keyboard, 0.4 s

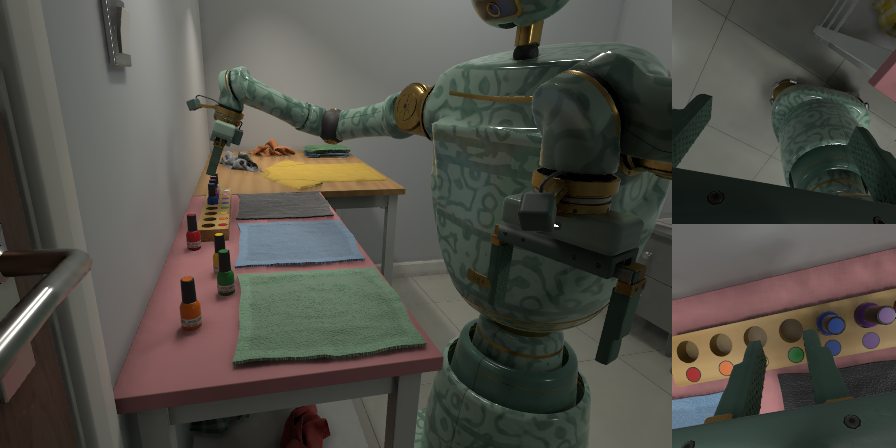R -302 202 1009, -33 94 -8, -22 0 97, 31. L 221 223 372, 1 100 0, -53 0 85, 110. Base. Camera 1132, 1 32 95, 100 -2 0

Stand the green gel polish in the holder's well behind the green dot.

R> d28 f1 s84 q1 z3
